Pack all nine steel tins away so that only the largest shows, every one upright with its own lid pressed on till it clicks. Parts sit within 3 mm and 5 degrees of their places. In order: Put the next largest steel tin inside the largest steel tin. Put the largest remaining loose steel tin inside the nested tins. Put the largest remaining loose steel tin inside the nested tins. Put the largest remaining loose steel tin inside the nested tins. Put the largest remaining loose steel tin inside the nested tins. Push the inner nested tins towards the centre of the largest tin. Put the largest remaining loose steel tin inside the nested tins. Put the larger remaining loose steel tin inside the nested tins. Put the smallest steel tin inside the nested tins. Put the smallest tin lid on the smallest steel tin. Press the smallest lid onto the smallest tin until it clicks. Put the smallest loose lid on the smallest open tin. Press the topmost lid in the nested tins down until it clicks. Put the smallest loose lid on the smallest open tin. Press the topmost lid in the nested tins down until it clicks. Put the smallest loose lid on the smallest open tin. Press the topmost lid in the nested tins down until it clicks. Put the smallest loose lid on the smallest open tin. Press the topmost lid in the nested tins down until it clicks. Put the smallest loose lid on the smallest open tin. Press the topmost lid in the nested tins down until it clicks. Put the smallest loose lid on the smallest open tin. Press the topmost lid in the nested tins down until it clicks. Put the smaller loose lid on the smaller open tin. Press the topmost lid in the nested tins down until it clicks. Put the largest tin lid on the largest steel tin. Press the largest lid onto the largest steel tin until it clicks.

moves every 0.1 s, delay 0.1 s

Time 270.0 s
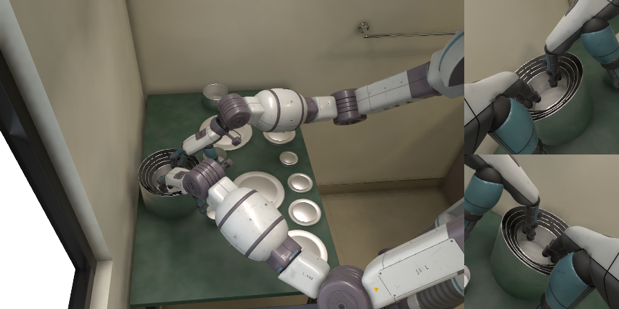C548 R477769478498600493401497489119t521486652i530630654m504629655e605743531 L468769448502600507581503441119t521514652i530370654m505371654e572737355

R498500505m497498500 L496500499
R498500506m498498500 L496501499
R498500504 L497501499m498502501
R498500501 L499501500
R498500498m497498501 L500500502
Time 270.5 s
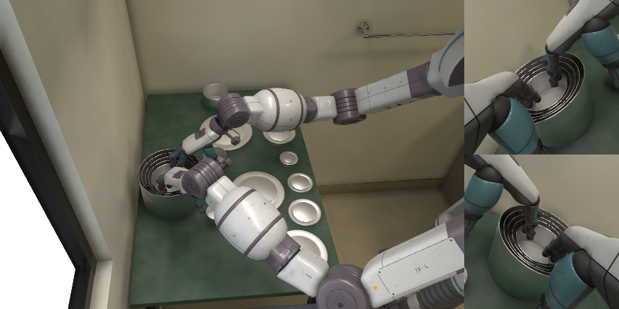C548 R476769479498600493401497489119t521486652i530630654m505630654e605742531 L467769449502600507581503441119t521514652i530370654m505371654e571737356

R498500495 L501501505m498501500
R498500495 L501501506
Rm500499500
Rm502502499 L500499501m502498500
Rm503502499
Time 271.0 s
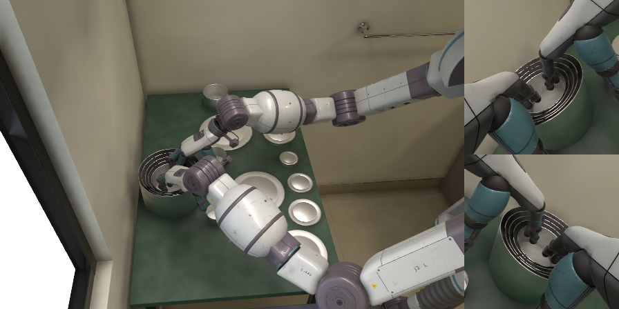C548 R475769477498600493400497490119t521486652i530630654m503628655e604743530 L467769451502600507582502443119t521514652i530370654m503372655e571737358

Lm502498500
Rm501501500
hold
L500501499
hold
hold
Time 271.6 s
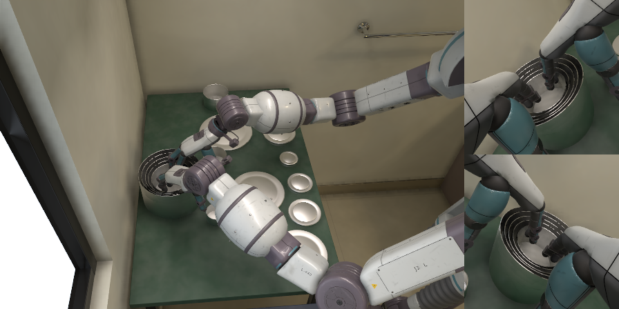C548 R475769477498600493400497491119t521486652i530630654m506630654e604743530 L467769450502600507582502443119t521514652i530370654m505370655e571737358

hold
R500493500
R500484500
R500471500
R500464500
R500467500 L500500500
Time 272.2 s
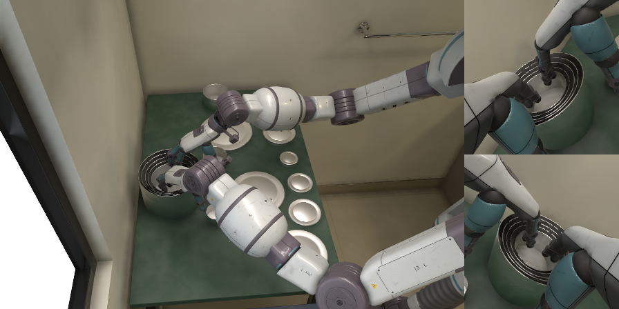C548 R475763477498600493400497491119t521486652i530630654m506630654e602741530 L467769450502600507582502443119t521514652i530370654m505370655e571737358

R500477500
R500490500
hold
hold
hold
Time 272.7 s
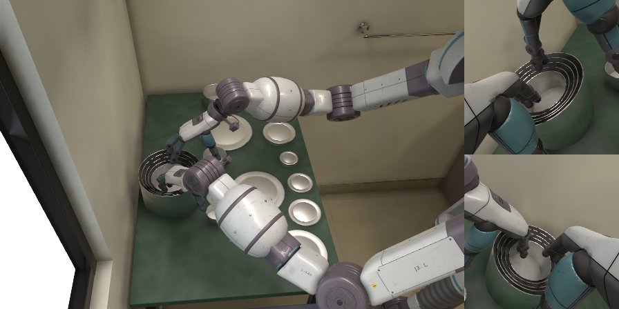C548 R475753477498600493400497491119t521486652i530630654m506630654e599738531 L467769450502600507582502443119t521514652i530370654m505370655e571737358

Rm500499500
Ri497500500m500482500
Ri494500499m501443481
Ri493500499m502434457
Ri495501499m503451444
Rm502480459
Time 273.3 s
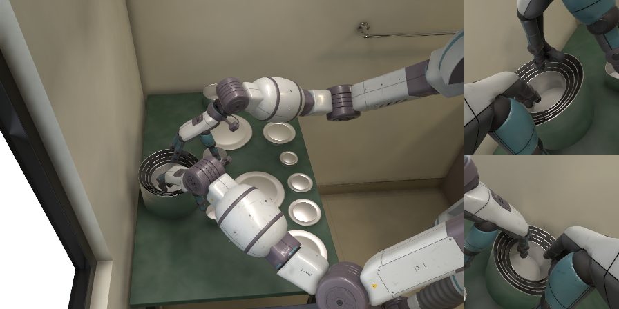C548 R475753477498600493400497491093t521486652i524626654m506574634e599738531 L467769450502600507582502443119t521514652i530370654m505370655e571737358

hold
Rm500499494
hold
Rt500503501i499496501 L500496500
Rt500506502i499493501 L500488500
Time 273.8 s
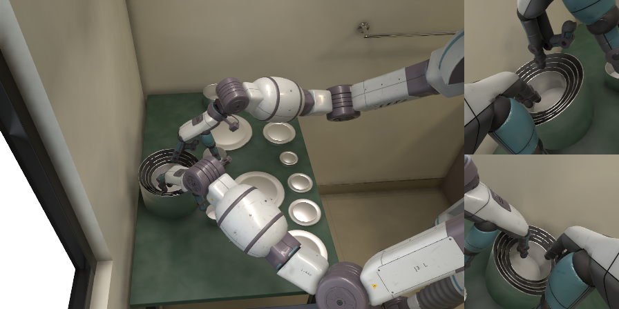C548 R475753477498600493400497491084t521486652i522627654m508554593e599738531 L467769450502600507582502443119t521514652i530370654m505370655e571737358

R500500499t500509501 L500476500
Rt500511500i500499499 L500465500e489487497
R501498504500501500500t500504500i500503498 L502460496
R502495513500503500500t500503500i500504498 L505463489499498500500
R504494528499505500500t500502500i500505498 L512473477499496499500
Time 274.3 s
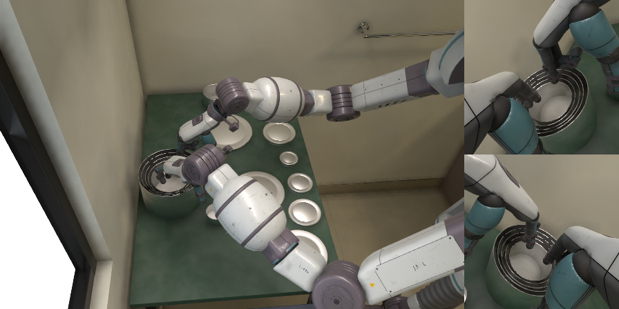C548 R475752478498600493400497491066t522498653i521614657m508554593e599738531 L467756450501600507582503443119t521514652i530370654m505370655e568733356

R505494543499507500500i500505498 L518479464499494499500
R506495554499509500500t499500500i500508498e517494526 L523485454499493499500
R507497557499510500500t500508501i500499500m500500498 L525490450499493500500
R507498558499510500500t500501500i500508498m501500500 L525493449499493500500
R507499557499510500500t500499500i500505498m500500501 L525495449498492499500
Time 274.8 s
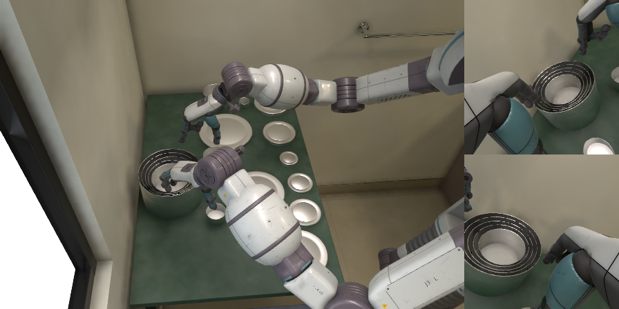C548 R478750499497600492400497504063t521501654i522615657m508554592e606736541 L477745432501600506588502452119t521514652i530370654m505370655e573735341

R507500557499510500500i500506497m500500501 L525496450498492498500
R506500558499511500500i500503498 L525496450499492499500
R506500558499511500500 L525496450499493499500
R507499557499510500500i500498499 L525496450498493499500
R507498558499510501500t500511501i500489502m500500498 L525496450498492499500
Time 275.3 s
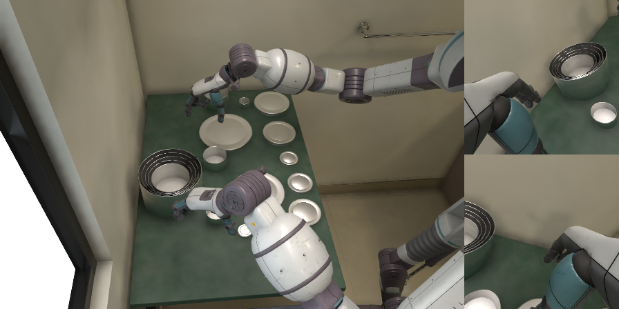C548 R480750529495599490403498522066t521500654i522618655m509554593e615734551 L490743406500600504593502464119t521514652i530370654m505370655e587737321

R507500558499510500500t500499500i500499500m499500500 L525496450499492499500e528494460
R507501558499510500500t500503500i500495500m500500499 L525496450499492499500
R506499557499510500500t501510500i501487500m500500497 L524496450498492499500
R507500557499511500500t500499500i500501500m500500501 L524496450498492499500
R507501557499511500500t500494499i500508499m500500502 L524496450499493499500
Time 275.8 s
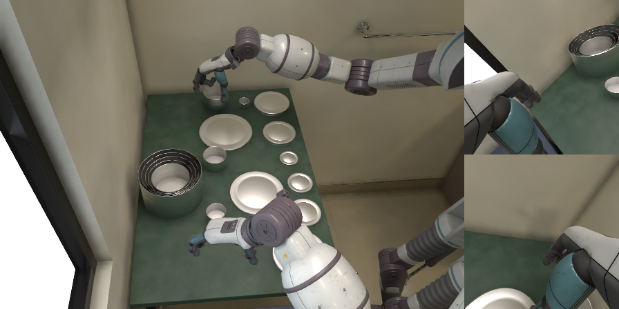C548 R484749558493599488408498539054t522507654i522608655m508554591e621730559 L502740381500600502597501477119t521514652i530370654m505370655e602735301

R507503557499510500500i499510499e507489512 L525496450499493499500
R506507555499509500500e505490511 L524496451499492499500
R505514547499508500500t500498500 L520496459499493499500
R504523533499506500500 L514498472499496499500
R502525518500504500500 L507499484499498500500
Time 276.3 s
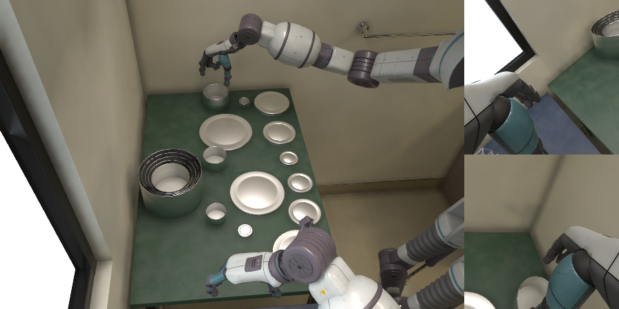C548 R487752586491599486416500554064t521501653i521615655m508554593e624725564 L515738357500600501600500490119t521514652i530370654m505370655e620728283

R500523507
R500517500
R500508499 L500500500
R500501500
hold
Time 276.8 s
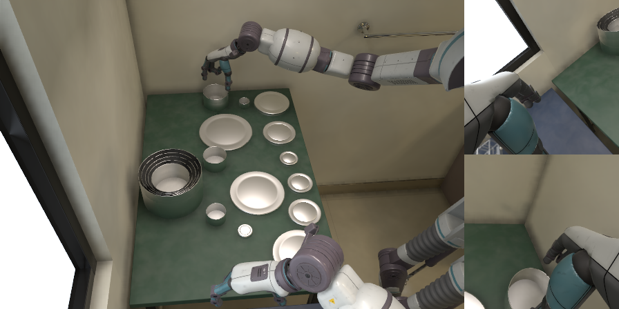C548 R487762591491599486418500557064t521500653i521615655m508554593e625728563 L516737353500600500600500492119t521514652i530370654m505370655e623727281

L500500500
R500502500
R499504501
R499508502
R500513502
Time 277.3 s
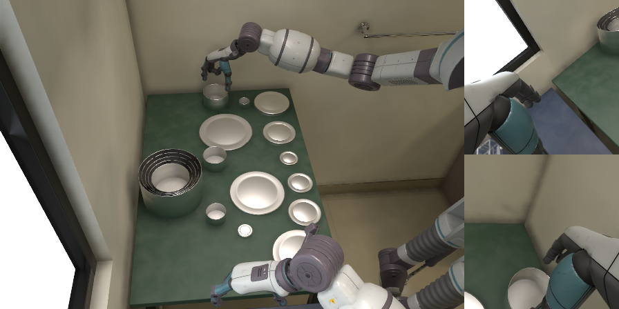C548 R487762591491599486418500557064t521500653i521615655m508554593e625728563 L517737353500600500600500492119t521514652i530370654m505370655e623726281

R500517501
R500518501
R500515501
R501511500
R500506499
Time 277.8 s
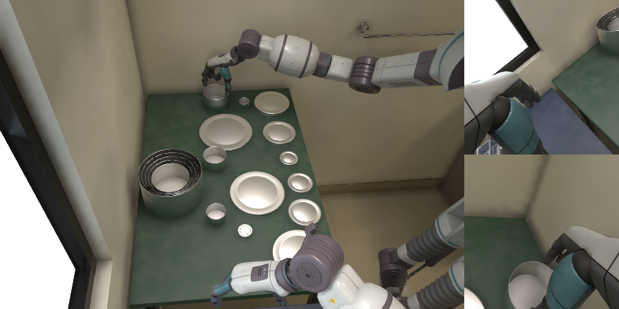C548 R487770592491599486418500557064t521500653i521615655m508554593e625730561 L517737353500600500600500492119t521514652i530370654m505370655e623727281

hold
hold
R500502500t500501500
hold
Rt500506501i500494501m500500499
Rm500500497
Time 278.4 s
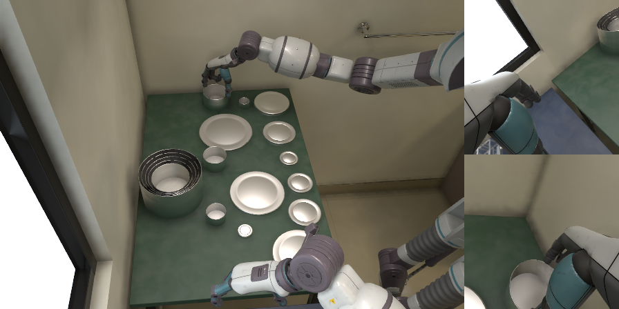C548 R487771592491599486418500557066t521499653i521616655m508554593e626730561 L517737353500600500600500492119t521514652i530370654m505370655e623726281

hold
Rm500500497
hold
R499501500
R499500500
hold
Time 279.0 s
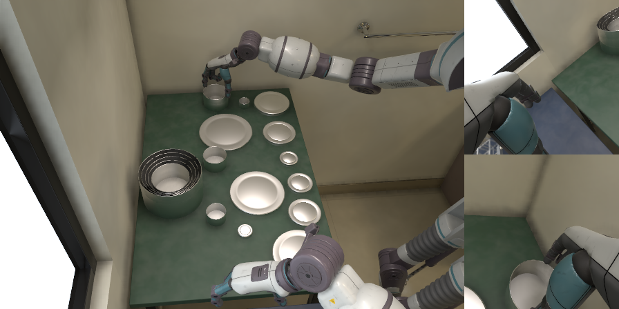C548 R487771592491599486418500557064t521500654i521615655m508555589e625730561 L517737353500600500600500492119t521514652i530370654m505370655e623727281

R500500500
R500499500
hold
R500499500m500500499
Rt500504500i500496500
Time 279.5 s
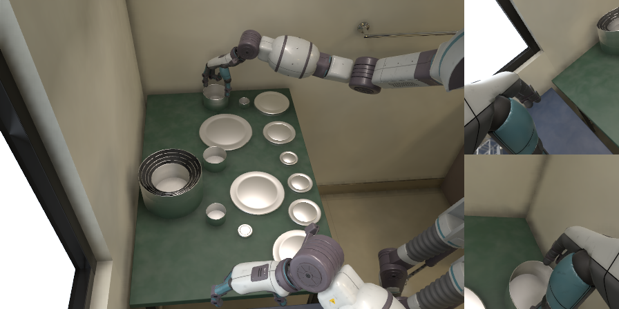C548 R487770592491599486418500557060t521502654i521612655m508555589e625730561 L517737353500600500600500492119t521514652i530370654m505370655e623727281

R500499500t500505500m500500499
Rt500505500i500495500m500500499
Rt500507500i501494500m500500498
Rt500508500i501493500
Rt500508500i501493500m500500498
Rt500507500i500493500
